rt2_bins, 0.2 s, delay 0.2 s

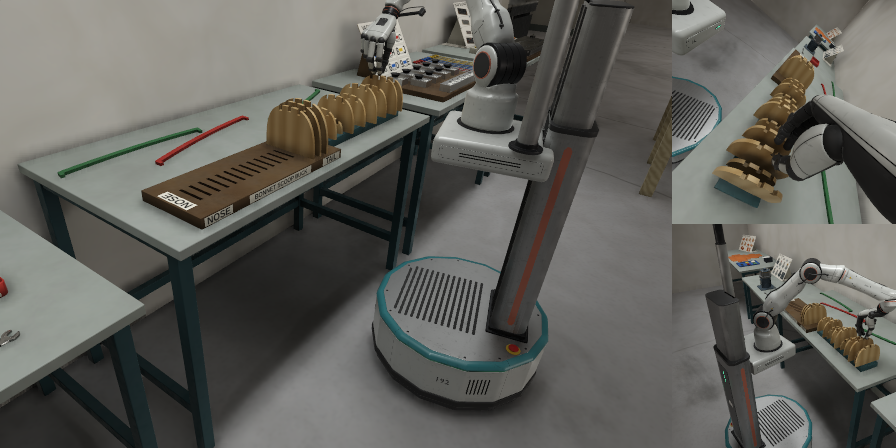R 499 -338 992, 0 0 -100, 23 97 0, 18, tips 21 47 177, 33 86 178, 8 86 178, -14 57 94, -30 55 84. Base. Camera 26 1444 1381, 28 -81 -51, -93 -36 6

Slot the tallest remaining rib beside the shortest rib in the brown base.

0 128 128 128 128 128 128 222 128 128 128 128 128 128 128 128 128 128 128 128 128 128 128 128 128 128
